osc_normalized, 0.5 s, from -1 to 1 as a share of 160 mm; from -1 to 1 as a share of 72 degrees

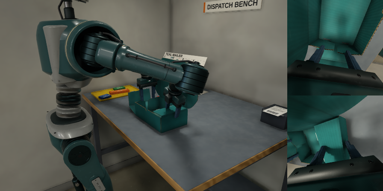R 437 -114 90, 13 35 -93, 5 -94 -34, 65. L 432 117 93, 1 0 -100, -100 -1 -1, 67. Base. Camera -159 -906 519, 46 83 -33, 87 -49 -3

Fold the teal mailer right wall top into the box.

[0.081, -0.032, -0.245, -0.222, -0.165, -0.062, 0.11, 0.000, 0.000, 0.000, 0.000, 0.000, 0.000, -0.23, 0.000, 0.000, 0.000]
